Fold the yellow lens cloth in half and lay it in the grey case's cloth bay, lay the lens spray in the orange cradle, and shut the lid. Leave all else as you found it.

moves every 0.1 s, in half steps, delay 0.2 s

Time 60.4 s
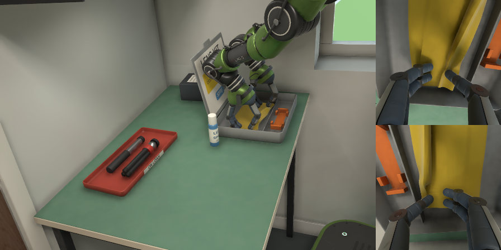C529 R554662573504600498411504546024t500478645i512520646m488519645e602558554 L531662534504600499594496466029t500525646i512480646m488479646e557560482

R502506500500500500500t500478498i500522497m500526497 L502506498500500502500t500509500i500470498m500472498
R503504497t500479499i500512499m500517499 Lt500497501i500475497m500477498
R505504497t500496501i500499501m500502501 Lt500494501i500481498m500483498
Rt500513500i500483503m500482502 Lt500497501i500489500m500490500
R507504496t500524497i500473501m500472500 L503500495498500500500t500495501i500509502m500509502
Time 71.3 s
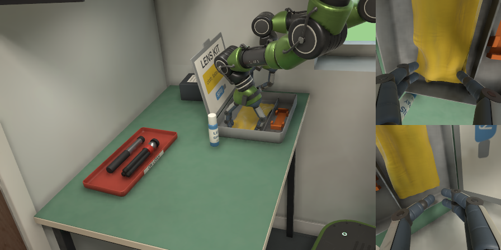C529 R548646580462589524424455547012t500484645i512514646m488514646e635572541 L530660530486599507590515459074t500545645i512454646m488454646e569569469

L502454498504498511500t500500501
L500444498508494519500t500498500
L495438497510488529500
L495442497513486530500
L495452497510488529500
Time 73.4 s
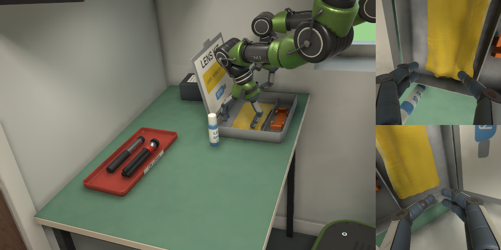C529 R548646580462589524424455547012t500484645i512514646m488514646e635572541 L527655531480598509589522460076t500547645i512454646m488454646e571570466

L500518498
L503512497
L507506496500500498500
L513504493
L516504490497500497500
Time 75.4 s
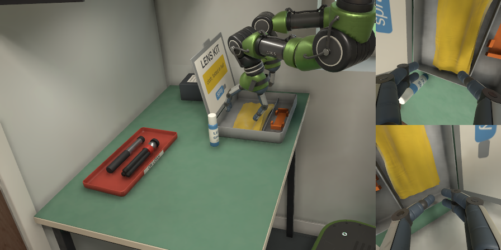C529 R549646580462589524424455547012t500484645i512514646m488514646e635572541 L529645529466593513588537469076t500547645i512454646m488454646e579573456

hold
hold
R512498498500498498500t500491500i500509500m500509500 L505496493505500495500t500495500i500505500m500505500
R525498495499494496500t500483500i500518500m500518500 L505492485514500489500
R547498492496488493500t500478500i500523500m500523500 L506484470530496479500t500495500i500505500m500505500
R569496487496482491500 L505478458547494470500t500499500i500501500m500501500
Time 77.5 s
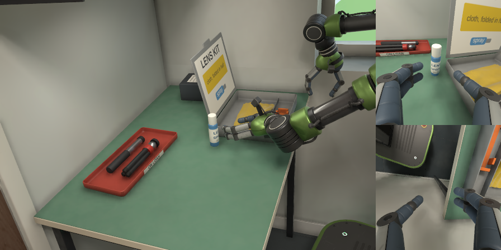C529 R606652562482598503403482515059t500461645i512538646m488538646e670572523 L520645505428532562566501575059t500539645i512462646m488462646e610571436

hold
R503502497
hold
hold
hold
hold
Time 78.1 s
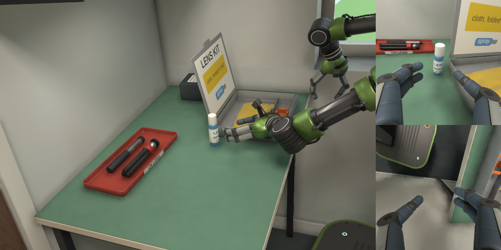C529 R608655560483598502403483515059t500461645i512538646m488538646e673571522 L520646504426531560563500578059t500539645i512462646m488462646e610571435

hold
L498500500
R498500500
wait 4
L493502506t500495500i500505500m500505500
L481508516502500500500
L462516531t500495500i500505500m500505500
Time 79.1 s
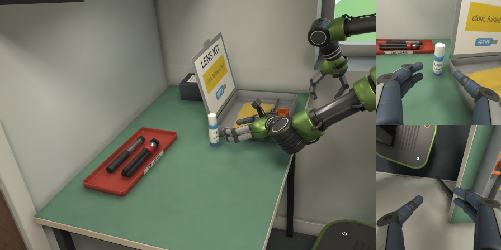C529 R608655561483599502403483515059t500461645i512538646m488538646e672571522 L519646505426531560563500578059t500539645i512462646m488462646e610571435

L446522544t500498500i500502500m500502500
L439524550t500490498i500507499m500507499
L441524547t500496500i500503500m500503500
L455518536t500489498i500509499m500508499
L470512525500500500500t500504501i500499501m500499501
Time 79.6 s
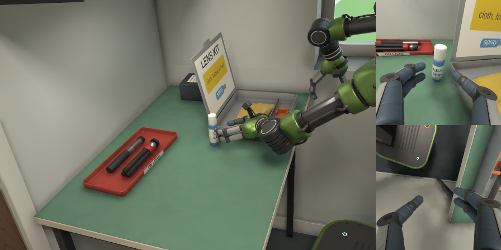C529 R608655561483598502403483515059t500461645i512538646m488538646e672571522 L512649511426531560563500578047t500532645i512468646m488468646e600573438

hold
Lt500506501
L500500500m500498500
hold
hold
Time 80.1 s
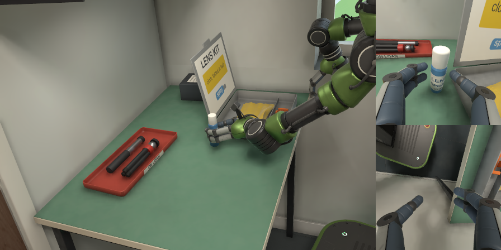C529 R608655561483599502403483515059t500461645i512538646m488538646e672571522 L506652516426531560563500578044t500531645i512470647m488470647e591574442

Lt500495500i500506500m500505500
hold
Lm500505500
Lt500496500i500506499m500505500
Lt500496500i500506500m500505500
Lt500496500i500506500m500505500
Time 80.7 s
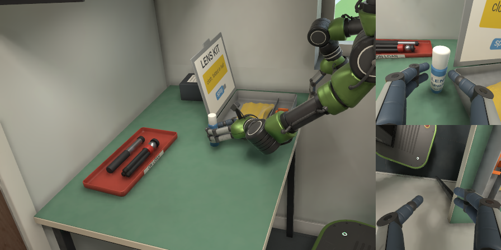C529 R608655561483599502403483515059t500461645i512538646m488538646e672571522 L505652516426531560563500578036t500527645i512475647m488474647e591574442

Lt500496500i500505500m500505500
Lt500501500i500501500m500505500
Lt500501500m500505500
Lt500497499i500503499m500502499
Lt500490497i500507497m500504498
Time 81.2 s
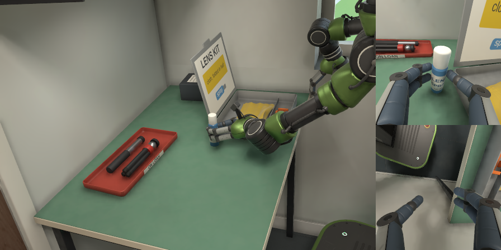C529 R608655561483599502403483515059t500461645i512538646m488538646e672571522 L505652516426531560563500578027t500524646i512480647m488480647e591574442

Lt500486495i500511496m500507497
Lt500486496m500509497
Li500511497
hold
hold
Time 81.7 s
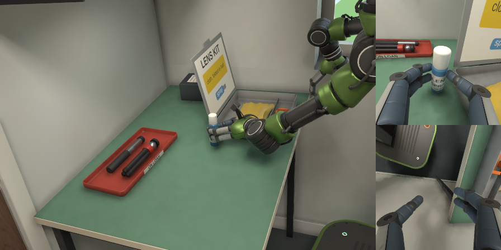C529 R608655561483599502403483515059t500461645i512538646m488538646e672571522 L506652516426531560563500578024t500522645i512481646m488481646e591574442

L504488499t500488496
L507476496
L518456496497504507500
L526442497495512513500
L537436502488526531500
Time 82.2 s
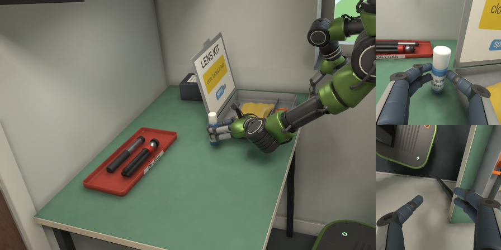C529 R608655561483599502403483515059t500461645i512538646m488538646e672571522 L506651516426531560563500578024t500522645i512481647m488481646e592574441

L542440507479542547500
L548452516471558567500
L550462522468570580500
L551472528468580589500
L551476528468584591500
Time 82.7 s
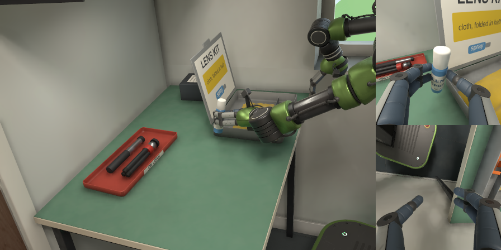C529 R608655561483598502403483515059t500461645i512538646m488538646e672571522 L513639517433521571574522564024t500522645i512481647m488481646e601573438

L551482530471588592500
L551484530472590592500
L550486532476592591500
L550488532476594589500
L550492534477594587500
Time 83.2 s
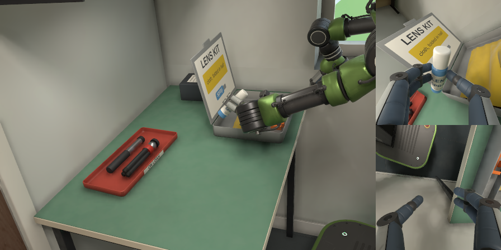C529 R608655561483599502403483515059t500461645i512538646m488538646e672571522 L524634523474508596563576511024t500522645i512481647m488481646e597574440

L551496536479596586500
L553500538479598586500
L553502538481598584500
L553506540479600584500
L556510541479600582500
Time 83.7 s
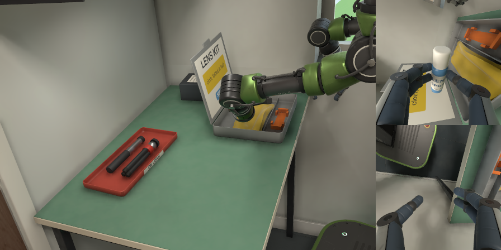C529 R608655561483599502403483515059t500461645i512538646m488538646e672571522 L535633530530523593502597475024t500522645i512481647m488481646e589574443

L558516543476600581500
L560520542476600581500
L562524542474598579500
L563526544474596579500
L562526542473590575500
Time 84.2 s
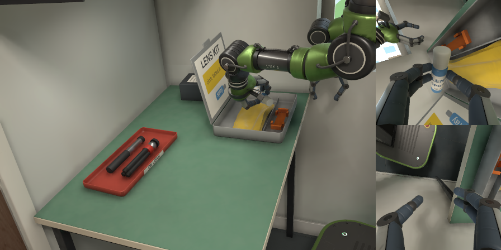C529 R608655561483599502403483515059t500461645i512538646m488538646e672571522 L547637537559561553435575485024t500522645i512481647m488481646e583574448

L557526539476580569500
L547520529479562554500
L533516520486544538500
L519508510492526522500
hold
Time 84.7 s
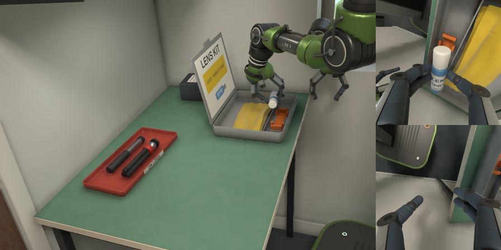C529 R608655561483599502403483515059t500461645i512538646m488538646e672571522 L558643544538592509410535524024t500522645i512481647m488481646e583573455

R502498498
hold
hold
hold
hold
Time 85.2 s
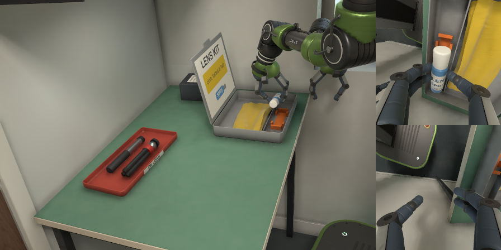C529 R608655561483599502403483515059t500461645i512538646m488538646e672571522 L560645545529596502410527534024t500522645i512481647m488481646e583573457

L502498498
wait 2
L503504497
L505512497
L509526494
L511536494i500512496
L513544493
L513546493500498502500
L511542494
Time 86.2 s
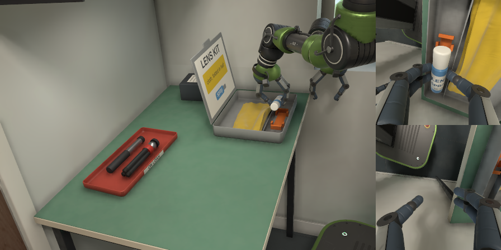C529 R608655561483599502403483515059t500461645i512538646m488538646e672571522 L561648545530596502410527534024t500522645i512481647m488481646e583573456

L507534494
L505524497
L503514497
L502508498
hold
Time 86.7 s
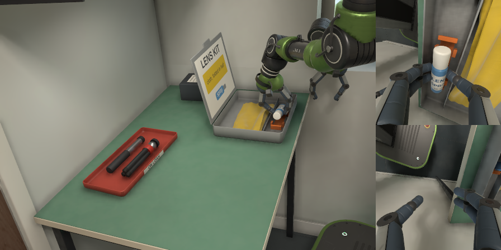C529 R608655561483599502403483515059t500461645i512538646m488538646e672571522 L563656544529596502409527533024t500522645i512481647m488481646e584573457

hold
hold
L502498500t500491498i500509497m500507498
Lt500497499i500503499m500502499
Lt500501500i500499500m500499500
Lt500502500i500498500m500498500
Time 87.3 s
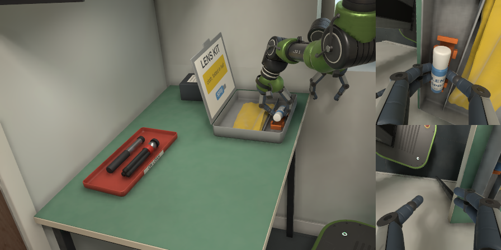C529 R608655561483599502403483515059t500461645i512538646m488538646e672571522 L563657544529596502409527533024t500522645i512481647m488481646e584573457

Lt500503500i500497500m500497500
Li500497500m500497500
Lt500501500
Lt500499500
Li500497500
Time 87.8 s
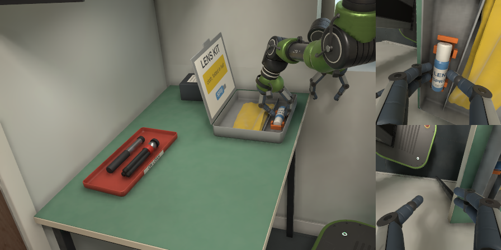C529 R608655561483599502403483515059t500461645i512538646m488538646e672571522 L563657544529596502409527533030t500526645i512479647m488478646e584573457

L500494498
L498488498
L492470502
L483452506i500498500m500498500
L470426511501500504500t500501500i500499500
L453402518502502512500
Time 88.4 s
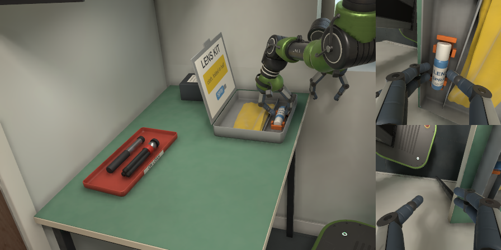C529 R608655561483599502403483515059t500461645i512538646m488538646e672571522 L563656544529596502409527533031t500525645i512476647m488477647e584573457

L436382528505502522500
L421368533507502531500
L410358540509502541500
L404354541510504549500
L401354544512504555500
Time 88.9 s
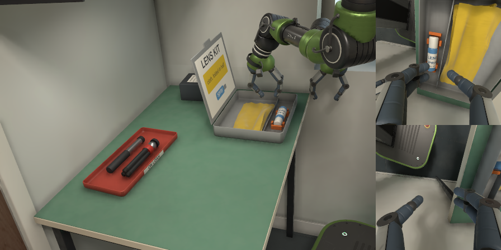C529 R608655561483599502403483515059t500461645i512538646m488538646e672571522 L553637549520598504408517534034t500526645i512475647m488475647e583573458

L399354544512504557500
L399356544512504557500
L399362544512504555500
L397380544510502549500
L399406544509502541500
